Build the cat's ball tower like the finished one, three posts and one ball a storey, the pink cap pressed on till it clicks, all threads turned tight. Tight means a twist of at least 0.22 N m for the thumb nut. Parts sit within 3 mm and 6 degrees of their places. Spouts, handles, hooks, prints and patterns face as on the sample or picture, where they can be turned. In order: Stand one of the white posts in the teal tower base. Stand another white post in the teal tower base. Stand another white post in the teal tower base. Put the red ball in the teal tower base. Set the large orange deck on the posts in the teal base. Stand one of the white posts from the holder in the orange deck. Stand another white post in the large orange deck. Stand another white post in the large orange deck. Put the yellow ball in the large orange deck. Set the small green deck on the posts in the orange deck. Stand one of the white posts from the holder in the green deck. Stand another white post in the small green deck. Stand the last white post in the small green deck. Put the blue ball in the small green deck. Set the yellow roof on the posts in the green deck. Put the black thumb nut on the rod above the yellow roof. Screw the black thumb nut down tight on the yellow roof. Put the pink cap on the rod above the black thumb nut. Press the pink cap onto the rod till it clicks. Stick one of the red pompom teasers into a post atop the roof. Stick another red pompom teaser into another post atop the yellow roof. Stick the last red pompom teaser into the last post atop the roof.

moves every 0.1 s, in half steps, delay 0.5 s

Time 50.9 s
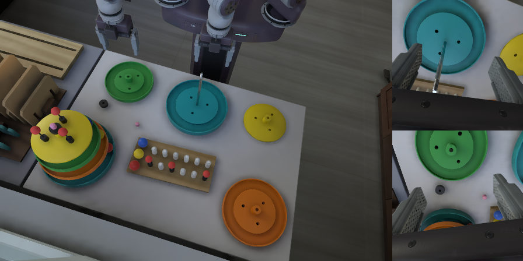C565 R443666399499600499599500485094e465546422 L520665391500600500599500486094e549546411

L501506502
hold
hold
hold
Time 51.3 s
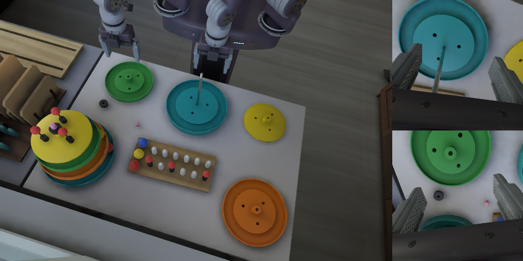C565 R443675399500600499599500485094e465555423 L520674391500600500599500486094e549555411

hold
L503500498503496501460
L505500494503490501460
L510500486507482500460
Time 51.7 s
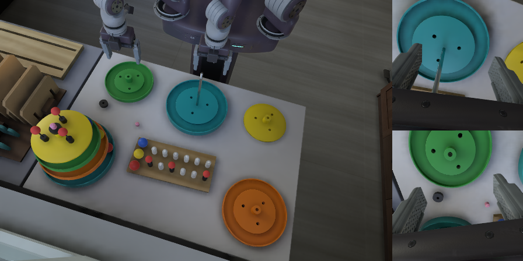C565 R443677399499600499599500485094e466558424 L520675392500600499599500486094e551558412

L512500482510474500478
L514502478512468499500
L515502475512466499500
L513500474511464502500
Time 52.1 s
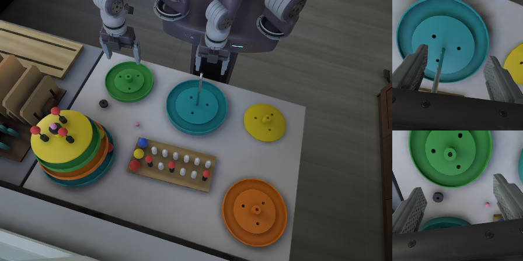C565 R443677399499600499599500485094e466558424 L521675391500600501599500488064e551558412

L513500476512464504500
L512500475512466504500
L512500475512466504500
L512502475512464504500
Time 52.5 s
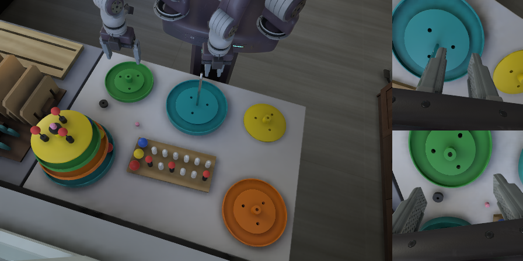C565 R443677399499600499599500485094e466558424 L523676387500600508600500507032e551559408

L511502473511464505500
L508502470510464508500
L505504465510466508500
L502508460510466508500
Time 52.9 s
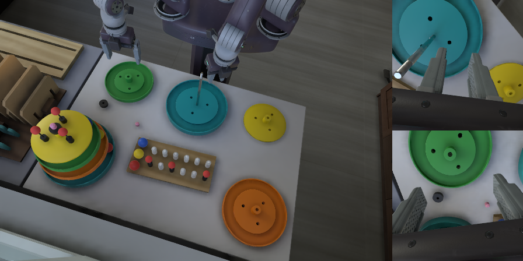C565 R443677399499600499599500485094e466558424 L525676381494598516595500532032e553561402

L499510452510466508500
L494514446508464509500
L490516439507464510500
L484518435507464510500
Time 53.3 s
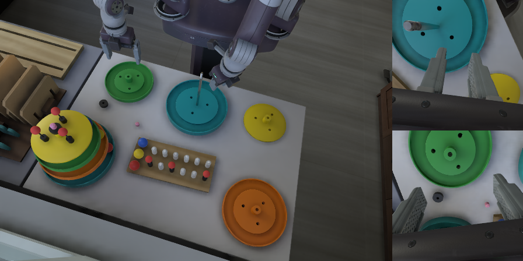C565 R443677399499600499599500485094e466558424 L527676375485596522583500556032e556563395

L482522428505464511500
L476526419505466511500
L474528413504464512500
L470530407504464512500
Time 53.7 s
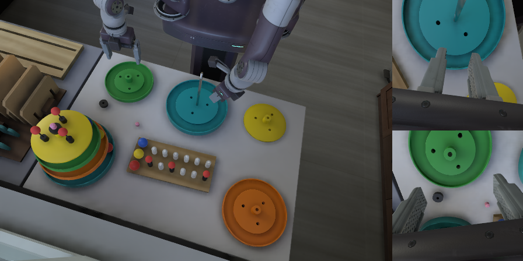C565 R443677399499600499599500485094e466558424 L526679364474593524567499575032e558567387

L467532403502464513500
L466534402502464513500
L466536402500464514500
L470540414499470513500
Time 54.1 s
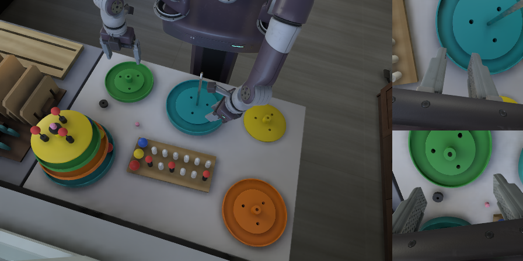C565 R443677399499600499599500485094e466558424 L521684348461590521546499589032e558575377

L478544433498476508500
L487540460499484506500
L494532485
L498518497
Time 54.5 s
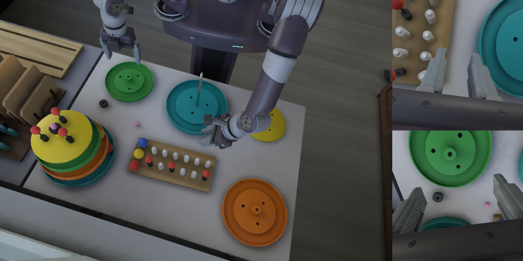C565 R443677399499600499599500485094e466558424 L515691328449585512522499598032e558588366

hold
hold
hold
hold
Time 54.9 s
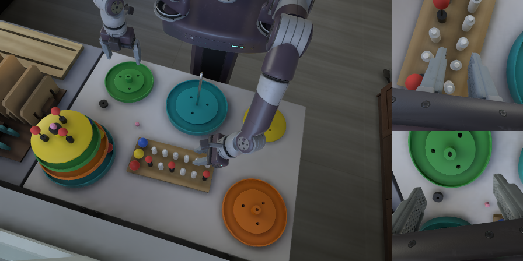C565 R443677399499600499599500485094e466558424 L511700316443582505507499600032e558601359

L503506505
L505516507498500501500
L506530508
L506540508
L505536507
L502524503
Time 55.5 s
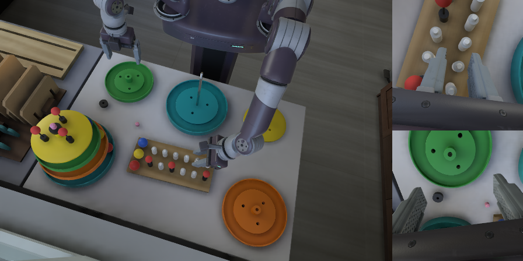C565 R443677399499600499599500485094e466558424 L510702316443582504507500600032e557603358

L501512502
L501504502
hold
hold
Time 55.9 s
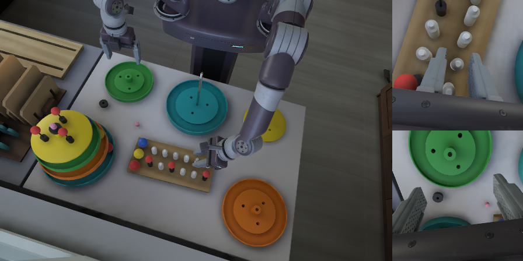C565 R443677399499600499599500485094e466558424 L511708317443582504507500600032e557607357

L501498502500500500477
hold
hold
hold
